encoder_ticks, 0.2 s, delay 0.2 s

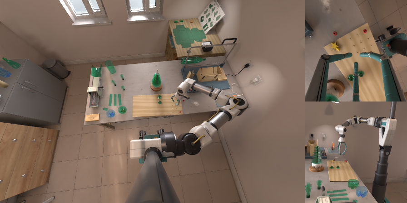R joints 95 65 -114 109 -95 71 103, 431 -283 132, 0 0 -100, -53 85 0, 30, tips 0 -22 199, 18 10 199, -19 11 200. Torso joints 416. Base. Camera 42 -13 1155, 37 -2 -93, -7 -100 0
3128,2783,754,3288,963,2854,3222,30,0,-22,199,18,10,199,-19,11,200,416,0,0,2048

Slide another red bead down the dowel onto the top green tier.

3068,2913,716,3351,876,2790,3183,30,0,-21,200,18,10,199,-18,10,200,416,0,0,2048
